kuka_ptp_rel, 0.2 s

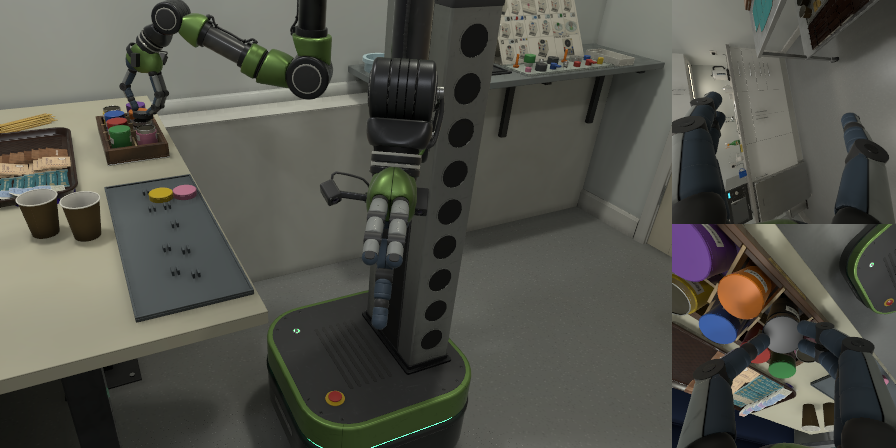R joints 31 -6 122 1 -71 -168, 447 -413 852, 15 8 -99, -77 64 -7, 30, tips 0 -24 144, 12 23 146, -12 23 146. L joints 58 -9 134 0 -102 0, 323 599 952, 48 75 -46, -25 -38 -89, 126, tips 0 75 145, 12 -74 147, -12 -74 147. Torso joints 588. Base. Camera 573 1020 1306, -36 -79 -50, -91 41 3

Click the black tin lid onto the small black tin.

R: PTP_REL {A1 -0.08, A2 -0.01, A3 -0.39, A4 -0.06, A5 0.41, A6 0.07}
R: GRIP(14.9)
